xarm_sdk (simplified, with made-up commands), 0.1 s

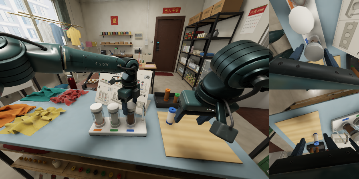R 323 -207 204, 34 -7 -94, 20 98 0, 63. L 475 -18 143, 0 0 -100, 79 -62 0, 67. Base. Head -5 28. Camera 120 -8 432, 88 -8 -46, -9 -100 0
right.set_servo_cartesian([322.8, -207.5, 204.2, 179.9, 20.1, 168.4])
right.set_gripper_position(485)
left.set_servo_cartesian([474.9, -18.5, 143.1, -179.8, 0.2, 51.9])
left.set_gripper_position(516)
base.move(0.0, 0.0, 0.0)
head.move(-5.2, 27.5)

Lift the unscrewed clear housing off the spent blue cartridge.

right.set_servo_cartesian([322.8, -207.3, 204.5, 179.9, 20.1, 168.4])
left.set_servo_cartesian([474.8, -19.5, 143.1, -179.8, 0.2, 26.4])
base.move(-0.1, 0.0, 0.0)
